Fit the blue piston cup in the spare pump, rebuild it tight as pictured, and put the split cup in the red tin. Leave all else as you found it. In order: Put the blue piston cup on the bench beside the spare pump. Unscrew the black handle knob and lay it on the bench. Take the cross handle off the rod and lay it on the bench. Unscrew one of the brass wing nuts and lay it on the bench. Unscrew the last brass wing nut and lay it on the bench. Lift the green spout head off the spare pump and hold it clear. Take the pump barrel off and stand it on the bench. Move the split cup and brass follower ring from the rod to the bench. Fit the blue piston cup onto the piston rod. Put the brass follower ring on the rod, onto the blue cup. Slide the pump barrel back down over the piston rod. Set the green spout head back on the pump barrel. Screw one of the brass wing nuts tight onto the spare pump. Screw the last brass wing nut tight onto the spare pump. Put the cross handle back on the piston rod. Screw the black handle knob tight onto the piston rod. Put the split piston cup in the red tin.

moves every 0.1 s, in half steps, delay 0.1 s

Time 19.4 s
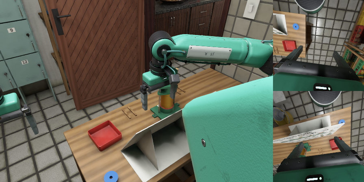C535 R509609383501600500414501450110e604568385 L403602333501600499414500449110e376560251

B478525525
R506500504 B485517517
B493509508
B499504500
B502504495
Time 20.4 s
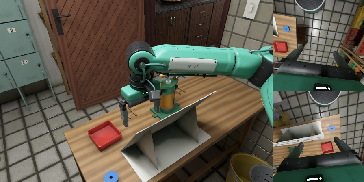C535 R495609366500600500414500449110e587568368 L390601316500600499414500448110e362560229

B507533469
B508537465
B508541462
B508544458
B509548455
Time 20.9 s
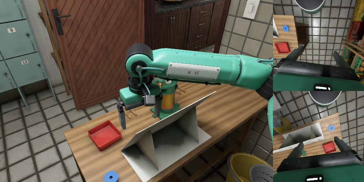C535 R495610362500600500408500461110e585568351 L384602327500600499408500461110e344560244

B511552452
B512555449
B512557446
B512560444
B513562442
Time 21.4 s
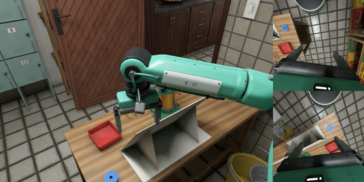C535 R493610357500600500402500478110e581568332 L377602341500600499402500478110e325560264

B514564439
B515567437
B515569436
B515569435
B516571434
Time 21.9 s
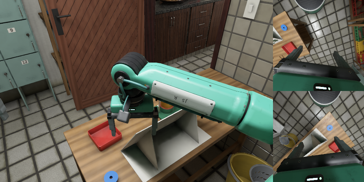C535 R489610350500600500400500502110e569568305 L373602362500600499400500502110e305560299

B516572433
B516571433
B516572432
B516571433
B516571433
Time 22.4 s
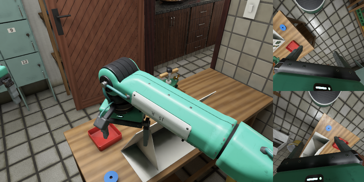C535 R483610343500600500404500528110e548568280 L374602386500600499404500528110e292560342

B516570434
B515570435
B515567437
B514565438
B514564439
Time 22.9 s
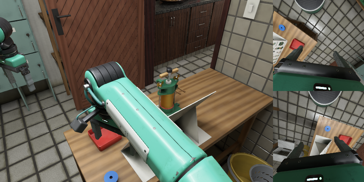C535 R475609339500600500415500553110e518568258 L382602409499600499415500553110e292560394

B513562442
B513559445
B512556447
B511553450
B510550454
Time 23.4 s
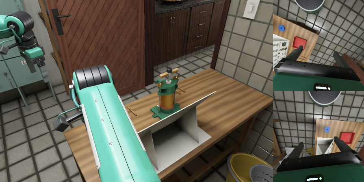C535 R469609337500600500427500568110e498568250 L391602424499600499427500568110e299560423

B509547457
B508543460
B507539463
B507535467
B506530472
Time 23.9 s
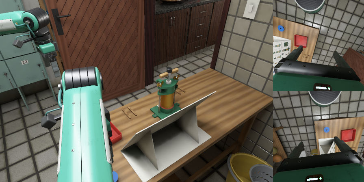C535 R463609336500600500439500579110e478568246 L400602434499600500438500579110e309560449

B505526476
B504522479
B503517484
B502513488
B501508493
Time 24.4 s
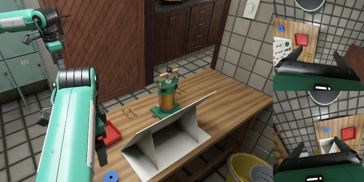C535 R461609336500600500445500584110e467568245 L406602439499600500445500583110e317560463

B501504497
B500503497
B499506494
B498511490
B497516485
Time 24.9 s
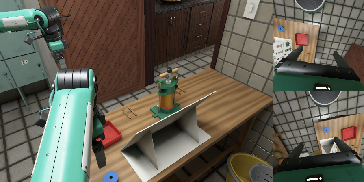C535 R460610335500600500447500585110e464568244 L407601439499600500447500585110e319560466

B497521481
B497526477
B496530472
B495534468
B495539464
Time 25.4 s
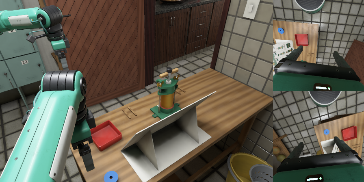C535 R452610334500600500456500590110e446568242 L410602442499600500456500590110e325560477

B495544460
B495547457
B494551453
B494554450
B494557447
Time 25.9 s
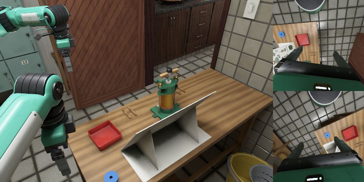C535 R440610332500600500470500595110e423568243 L415602446499600500470500595110e335560492

B493560445
B493563442
B493565440
B493567438
B493569437
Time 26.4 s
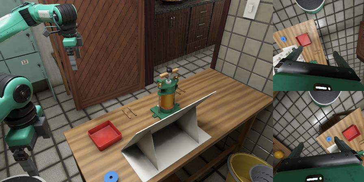C535 R422610333500600500492500600110e387568249 L423601449499600500492500600110e355560511

B493570436
B493571434
B493573433
B493574433
B493573433
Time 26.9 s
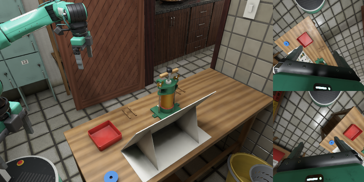C535 R403610339500600500517500598110e348568267 L433601451499600500517500599110e383560528

B493572433
B493572433
B493571435
B493570436
B493569437
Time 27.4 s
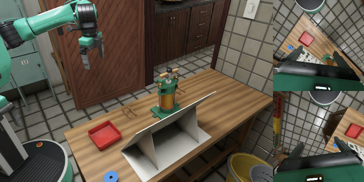C535 R386610349500600500542500591110e314568294 L444602450499600501542500591110e415560538

B493567438
B494565440
B494563442
B494560445
B494556448
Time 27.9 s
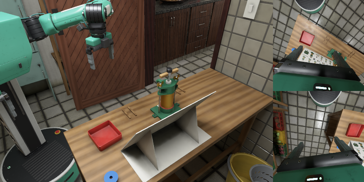C535 R374610363500600500562500579110e291568325 L453602448499600501561500579110e445560539

B494553451
B494550454
B494546458
B495542461
B495537465
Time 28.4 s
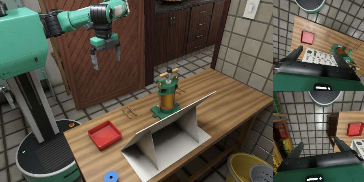C535 R366609375500600500575500566110e277568354 L459601444500600501575500567110e469560536

B496533469
B496529473
B497525477
B497520482
B498515486
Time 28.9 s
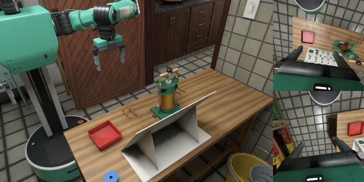C535 R363609382500600500581500558110e272568372 L463602441500600501581500558110e483560531

B498510491
B499505495
hold
hold
hold
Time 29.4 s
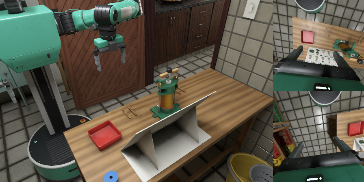C535 R362609384500600500583500556110e270568378 L464602441500600501583500556110e487560529

hold
hold
B500502501
B501509503
B502518505
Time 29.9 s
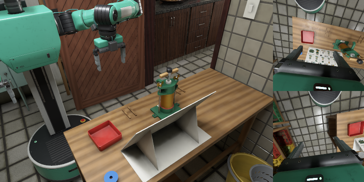C535 R362610384500600500583500556110e271568378 L464601441500600501582500557110e487560530

B503528507
B503537510
B504545513
B504552515
B505557516
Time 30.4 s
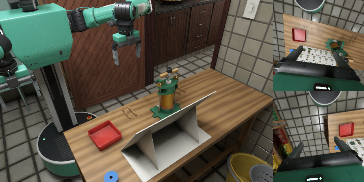C535 R385610395500600500580500559110e291568384 L484602456500600501580500560110e501560543

B505561518
B505565519
B505567519
B506566519
B506565520
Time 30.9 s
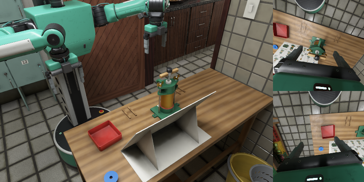C535 R424610418500600500576500565110e330568399 L519602485500600501576500565110e529560572

B505563519
B505559517
B504553515
B504547514
B504540512
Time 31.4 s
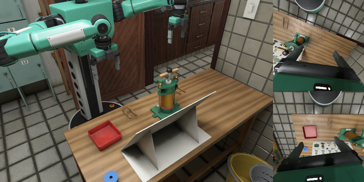C535 R460609441499600500572501570110e368568417 L550602514499600501571500570110e555560603

B503532509
B502522506
B501513504
hold
hold
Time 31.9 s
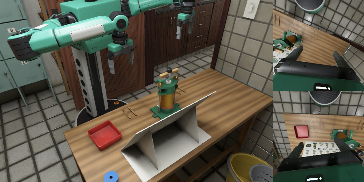C535 R474609451500600500570501572110e385568426 L562602527499600501569500572110e566560618

hold
hold
hold
hold
hold
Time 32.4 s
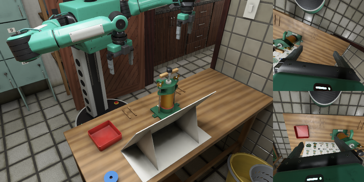C535 R473610451500600500570500572110e385568426 L561602526499600501570500572110e566560618

hold
R487508485500520500464
R476518465500542500500
R465528448502564502500
R458534434502580502500
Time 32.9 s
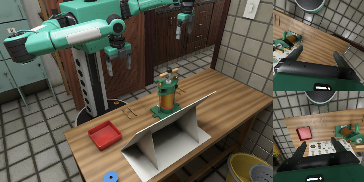C535 R470612445499600500584500555078e381570425 L561602526499600501570500572110e566560618

R454540429502586500500
R452542427502588500500e442518503
R454540427504590500500e448516505
R454538429504590500500e452514507
R454540427502590500500
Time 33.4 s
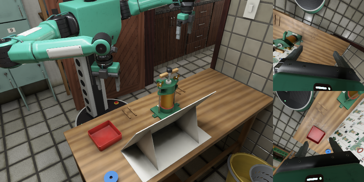C535 R458624425501600504597500474074e366575426 L561602526500600501570500572110e566560618

R456538426500590498500
R456540426500590498500
R456540426502590496500
R464542428502590494500
R474548429502590492500e482514505
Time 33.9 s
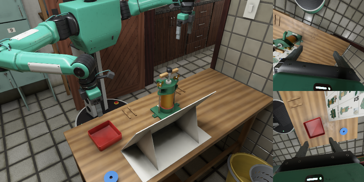C535 R445636404507600503542500409074e354580428 L561601526500600501570500572110e566560618

R490554430499588486500e490512503
R504560430497588480500
R522568433495586476500
R534572434488584473500
R542574433482584471500
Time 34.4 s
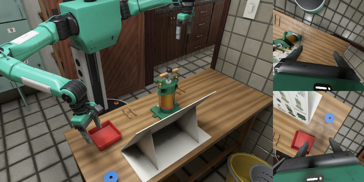C535 R446653384522597490460500409074e351585429 L561601526500600501570500572110e566560618

R542574435478582473500
R541572442479572479500e557532489
R535566448479558485500e567530488
R526550462485536491500
R515534479494514496500
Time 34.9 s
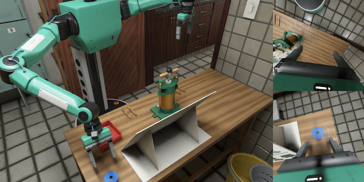C535 R456673367522588458412500453074e362594427 L561602526500600501570500572110e566560618

R506514492496504500500
hold
hold
hold
hold
hold
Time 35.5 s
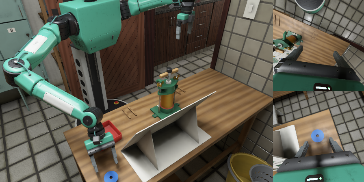C535 R457676364521587455410500457074e367596427 L561601526500600501570500572110e566560618

R500496504
R500494504
hold
hold
hold
R506510494500500498500
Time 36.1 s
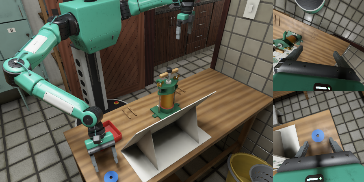C535 R457676365521587455410500456074e366596427 L561602526500600501570500572110e566560618

R511524483
R513526483
R509522485
R505520490
R503520490
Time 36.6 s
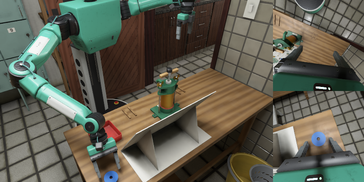C535 R460682360522587455410500456074e372600427 L561602526500600501570500572110e566560618

R504518492
R506516494
R502510496
hold
hold
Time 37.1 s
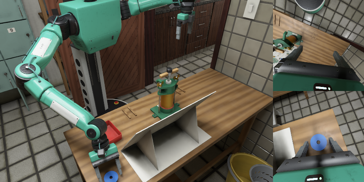C535 R461687358522587455410500456074e375602427 L561602526500600501570500572110e566560618

R500496504500500500472
hold
hold
hold
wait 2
R498474504
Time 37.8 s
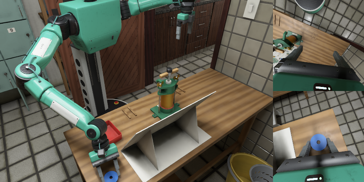C535 R461687358522587455410500456056e375602427 L561602526500600501570500572110e566560618

R494450508
R481436525500498500500
R467436548
R458438565500496500500e430464506
R454446577e428464510
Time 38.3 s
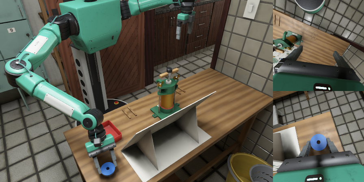C535 R457675364522587455410500456056e366597427 L561602526499600501570500572110e566560618

R459454587502494500500
R471460592502492500500
R500474596500488500500
R528490599500484500500
R552506593502482500500
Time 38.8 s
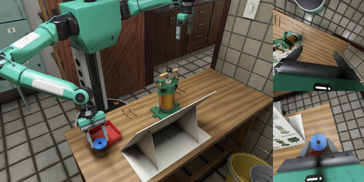C535 R450664387526586457414500449056e348590430 L561601526500600501570500572110e566560618

R565516584502482500500e549514487
R571522580500484500500e563516484
R573524580500482500500e567514484
R573522580500482500500
R571520578500482498500
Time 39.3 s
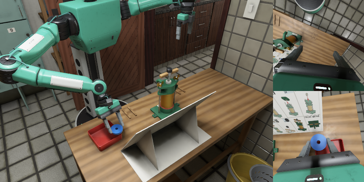C535 R469669412533587463425500434056e364595427 L561602526500600501570500572110e566560618

R571522578500482498500
R571520578500482500500e578522497
R571522578500484500500e580518499
R566522574500484500500
R556530565500486500500
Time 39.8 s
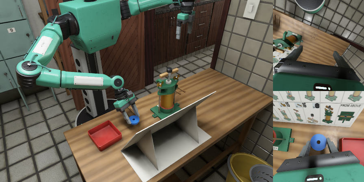C535 R489676433539587468436500423056e385601427 L561602526500600501570500572110e566560618

R541538548500488498500
R522542527
R505540510
R498530504e512514505
R498522502
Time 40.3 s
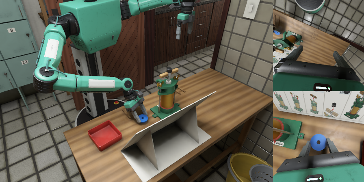C535 R497685442541586471442500419056e392608429 L561602526500600501570500572110e566560618

R498510500
hold
hold
hold
R498504500502500502518 L495508486509486512460
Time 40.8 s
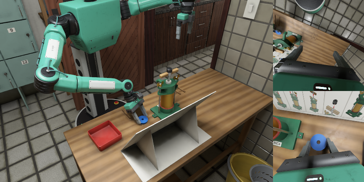C535 R497687442541586470442500419056e392608429 L561602527500600501570500572110e566560618

R496498500 L492520470519468523460
R492486502 L487530451526452537460
R486470507 L480534439527442549462
R481460513 L478536431523438557500
R479448519500504500470 L480536427518436561500
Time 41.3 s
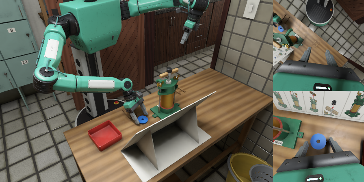C535 R496685442541587471442500419074e391607428 L559608516470594513541500591042e566564602

R481426525504520504500e506468494 L481536423510434564500e497566448
R486408533509542510500e534464496 L483534421500434562500e496572470
R500398538515566513500e570466502 L487532417492434563500e497584488
R512398539519582515500e593472511 L491532416486436561500e500590504
R519398543521590513500e597476516 L491528420479440555500
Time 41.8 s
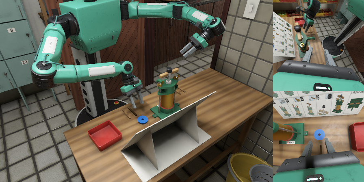C535 R492664450527590467420502440044e396599427 L554618494421559484480500598042e566583591

R517400545525592509500e585478519 L488524429478448543500
R519398545526590504500e571470518 L479514447485468525500
R523398545524588501500e563442516 L474508467491486511500
R534402538522584497500e555416515 L481502485494494502500
R548404531520580493500e551432519 L492500496e498510496
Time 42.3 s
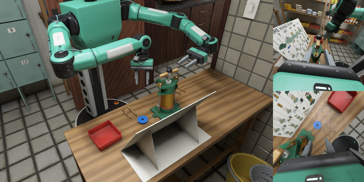C535 R499634462496598482404501528044e419583432 L550624476419526447445499584042e565600594

R565412522516570491500e554456525
R579424509514558491500e556446531
R588436497510546491500e560450537
R588444489506536494500e565466542
R576462490504528494500
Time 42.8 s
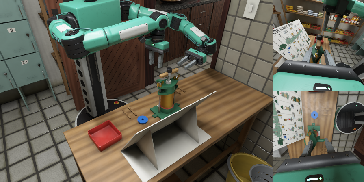C535 R517614466497600497432500574044e431572439 L550624476420526446445500583042e565600594

R560478491502520494500
R536500494500512496500
R514516497500506498500
R502516498
R498508498
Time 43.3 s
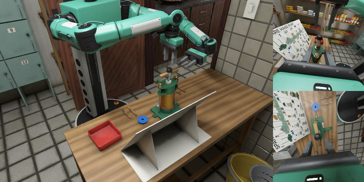C535 R532610464500600500446500584044e442570446 L550624476420526446445500583042e565600594

hold
hold
hold
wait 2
R494500500 L494496500
hold
